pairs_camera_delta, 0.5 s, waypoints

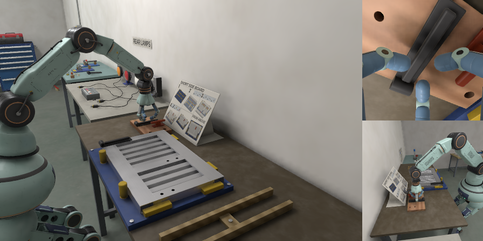R -185 -6 1453, 1 93 37, 49 32 -81, 31, tips 0 -23 132, 20 12 133, -20 12 133. Base. Camera 1347, -1 -93 -37

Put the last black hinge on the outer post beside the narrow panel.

position x=+0 y=+21 z=+8 rotation rx=+0.0 ry=+0.0 rz=-0.1 grip=-1 thumb thumb_x=+0 thumb_y=+1 thumb_z=+0 index index_x=-1 index_y=+0 index_z=+0 middle middle_x=+0 middle_y=+0 middle_z=+0 | base forward=+0 left=+0 turn_left=+0.0
